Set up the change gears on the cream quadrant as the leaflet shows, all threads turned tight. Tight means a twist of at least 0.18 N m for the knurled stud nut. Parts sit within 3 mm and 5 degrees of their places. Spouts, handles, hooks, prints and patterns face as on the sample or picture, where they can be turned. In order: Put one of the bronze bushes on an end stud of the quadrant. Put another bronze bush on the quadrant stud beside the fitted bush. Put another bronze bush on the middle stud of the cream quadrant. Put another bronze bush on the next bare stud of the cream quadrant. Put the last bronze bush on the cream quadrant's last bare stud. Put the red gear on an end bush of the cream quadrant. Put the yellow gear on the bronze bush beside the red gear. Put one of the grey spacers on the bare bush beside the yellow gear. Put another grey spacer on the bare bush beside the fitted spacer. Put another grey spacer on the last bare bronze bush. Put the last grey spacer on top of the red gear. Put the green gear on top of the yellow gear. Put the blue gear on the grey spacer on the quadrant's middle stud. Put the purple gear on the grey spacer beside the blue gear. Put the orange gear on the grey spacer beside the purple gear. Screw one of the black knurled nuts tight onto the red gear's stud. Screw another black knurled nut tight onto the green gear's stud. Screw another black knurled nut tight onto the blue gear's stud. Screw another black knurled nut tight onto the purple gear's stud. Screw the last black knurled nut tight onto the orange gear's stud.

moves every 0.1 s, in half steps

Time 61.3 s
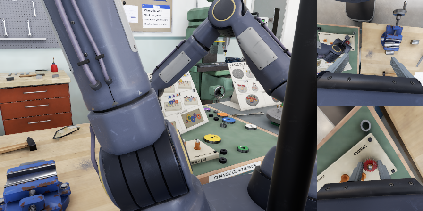C517 R495601441500600500400500510038e548486424 L461508407500600500410500456110e470463330

R502510499
hold
hold
R501500498500500500510
hold
hold
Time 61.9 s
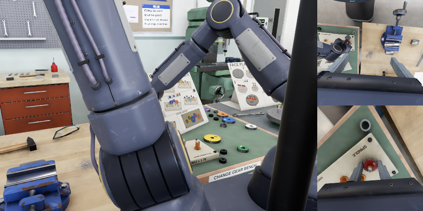C517 R495602441500600500400500510038e548487424 L461508407500600500410500456110e470462330

hold
hold
R502498499
R502486499
R502464499
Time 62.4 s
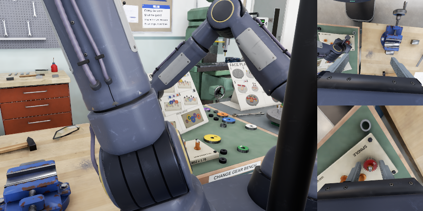C517 R495600441500600500400500510048e548486424 L461508407500600500410500456110e470463330

R507444504500502500540
R519436512500504500540
R541442531500508500540
R565462550500510500540
R583480568500510500539
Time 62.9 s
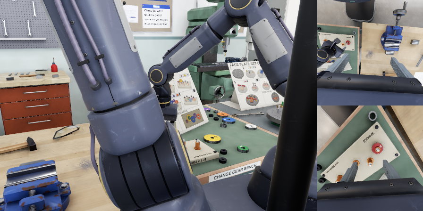C517 R505587449500600500401499516073e559479423 L461508407500600500410500456110e470463330

R590492572501510498500e561496526
R592498572501512498500
R590500572500512500500
R590500572500510500500
R591498574500510500500
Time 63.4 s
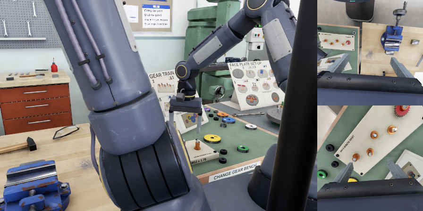C517 R529587468500600500403500525090e574479429 L461508407500600500410500456110e470462330

R588498571500510500500
R588500569500512500500
R590500572502512501500
R590502572502510499500
R581516565501510498500
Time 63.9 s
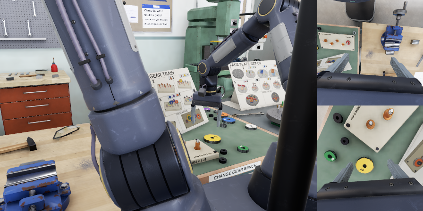C517 R552588488500600500406500535090e585481433 L461508407500600500410500456110e470462330

R567538555500510500500
R546548536500510500500
R526546518500512500500
R509532505
R502514501502504501500
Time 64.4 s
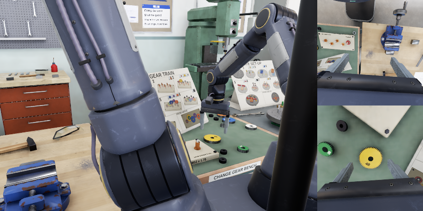C517 R560598494500600499409500542090e587489440 L461508407500600500410500456110e470462330

hold
hold
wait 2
R499498498
R497498497
hold
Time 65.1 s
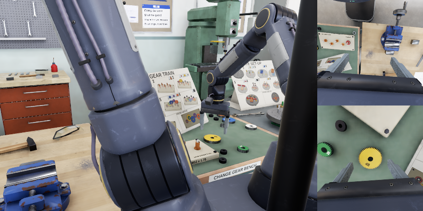C517 R560598495500600500410500543090e587489440 L461508407500600499410500456110e470462330

hold
hold
R499512498
R499526498
R499536498
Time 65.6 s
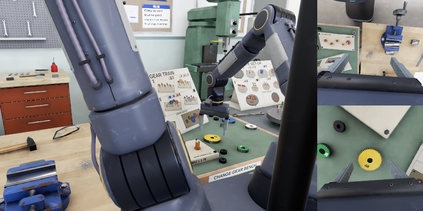C517 R560601494500600500410500543090e586490441 L461508407500600500410500456110e470462330

R501536498500500500488
R501530498
R501522496
R501512498
hold
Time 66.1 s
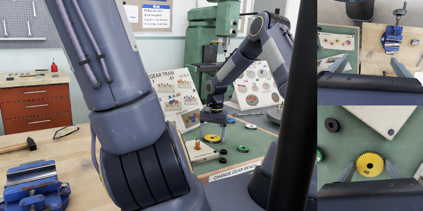C517 R560608494500600500410500543078e585494444 L461508407500600500410500456110e470462330

hold
R501498498500500500460
R501498498500500500460
R501498498500500500490
R501498498500500500490
R501498498500500500490
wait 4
R501478498
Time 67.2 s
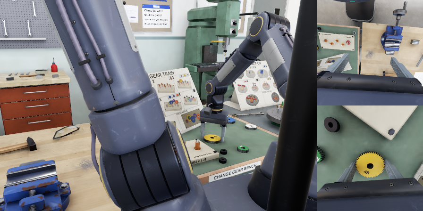C517 R560609494500600500410500543074e585494444 L461508407500600499410500456110e470462330

R499454498501502498500
R490422491502504501500e509460469
R478406481500506500500e509452461
R459418467500508500500
R441440454500508500500
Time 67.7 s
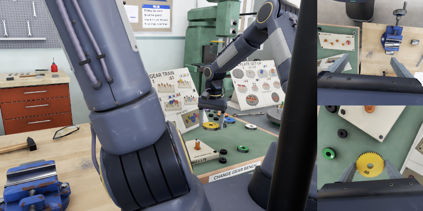C517 R555591491500600500412500547074e586485436 L461508407500600500410500456110e470462330

R425466441500506500500
R418486437500506500500
R414496431500506500500
R416498432500506500500
R416498432500506500500
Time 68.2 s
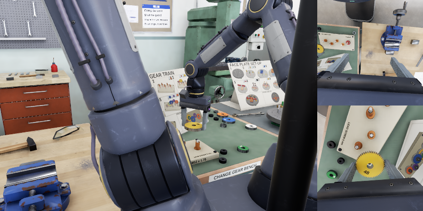C517 R534587475501600500414500552074e575479429 L461508407500600499410500456110e470462330

R416498432500508500500
R414498431499508502500
R414498431499506502500
R420504437500506500500
R429508444500506500500
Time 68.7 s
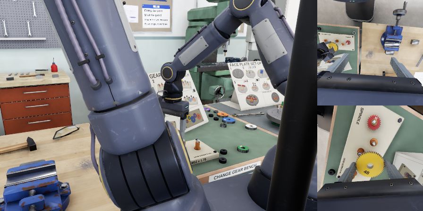C517 R512588458501600500418500557074e561479423 L461508407500600499410500456110e470462330

R448514458500508500500e462514495
R470518475499506502500e475514501
R491512489499504502500e487508502
Re496502501
R502496499
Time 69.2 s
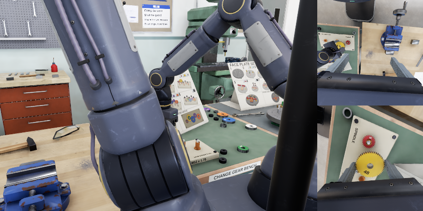C517 R504592451500600500421500561074e555481422 L461508407500600500410500456110e470462330

hold
hold
hold
R504498499
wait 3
R501504498500494500500
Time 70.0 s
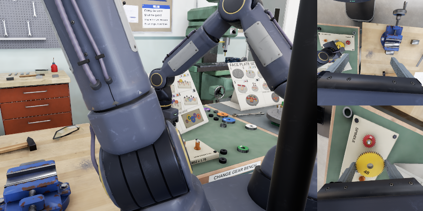C517 R504592451500600500421500561074e555481423 L461508407500600500410500456110e470462330

R501512498500490500500
R502516499500492500500
R502514499
R502512499
R502510499
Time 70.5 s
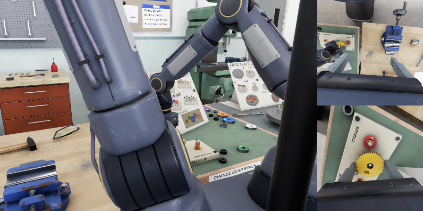C517 R504596451500600500418500557074e554483424 L461508407500600500410500456110e470462330

R502512501
R502514501
R502512501
R504508501
R504506501
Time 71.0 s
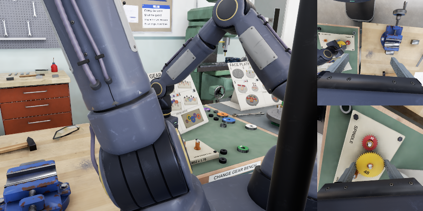C517 R504600452500600500418500557074e552485425 L461508407500600500410500456110e470462330

R502506501
R502508501
R502508499
R502504499
R502500499
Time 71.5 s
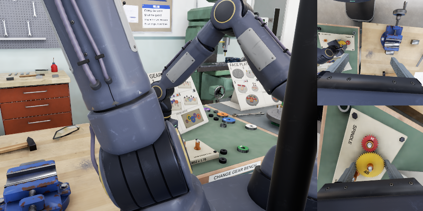C517 R504602452500600500418500557074e551486426 L461508407500600500410500456110e470462330

hold
hold
R502500499500500500510
R502500499500500500509
hold
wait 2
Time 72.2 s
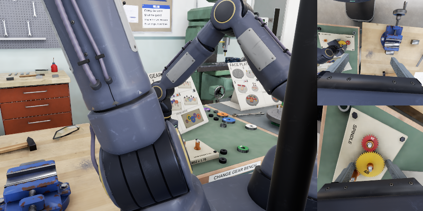C517 R504602452500600500418500557083e551486426 L461508407500600500410500456110e470462330

hold
R502488499
R502468499
R501452496500494500500
R500448494500484500500
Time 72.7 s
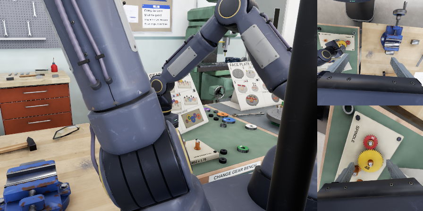C517 R504595451500600500416500554083e553483424 L461508407500600500410500456110e470462330

R496454484500474500460
R492468471500468500460
R489484453500464500460
R484496439500464500500
R481506428500462500460
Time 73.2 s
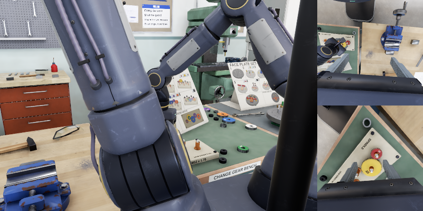C517 R501590442500600500405500530066e556479420 L461508407500600500410500456110e470462330

R480514425500464500500
R480518425500464500500e478504490
R479520427500462500500e477506491
R481518434500462500500
R485518444500464500500
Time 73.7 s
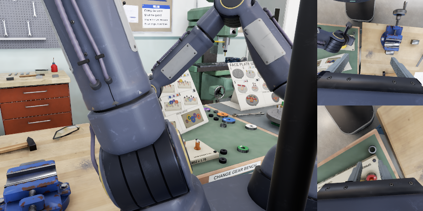C517 R495595422501600500400501493041e550479417 L461508407500600500410500456110e470462330

R489518457500464500500
R495518474499462502500
R500512485499472502500
R500504494500486500500
hold
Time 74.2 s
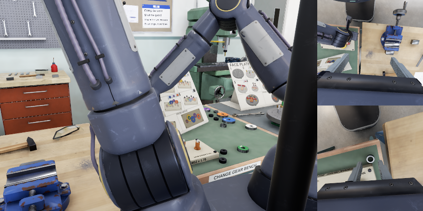C517 R494598417500600500405500470041e547481417 L461508407500600500410500456110e470462331

hold
hold
R502512499
R502526499
R502536499
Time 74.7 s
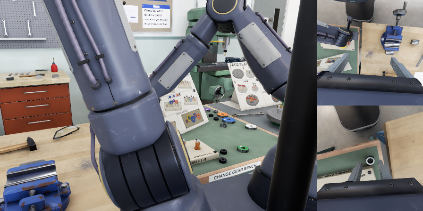C517 R494602417500600500405500470041e545483417 L461508407500600500410500456110e470462330

R500536500500500500488
R501532498
R502522499
R502512499
hold
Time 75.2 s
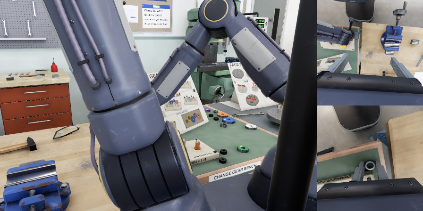C517 R494608417501600500405501470029e540487418 L461508407500600500410500456110e470462330

hold
R502498499499500502471
hold
hold
hold
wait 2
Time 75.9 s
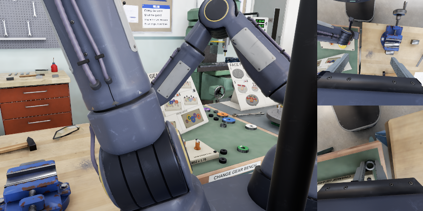C517 R494609417500600500405500470025e541487418 L461508407500600500410500456110e470462330

R502478501500494500500
R505458504500488500500
R513444514500478500500
R523442528500466500500
R537450546500462500500
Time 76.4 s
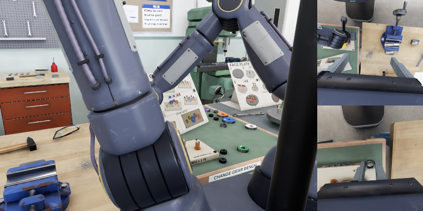C517 R497597421500600500412500452025e549482420 L461508407500600500410500456110e470462330

R547460561500460500500
R553470569500460500500
R555478570501460498500
R554482572501460498500e565506535
R552484571500460500500
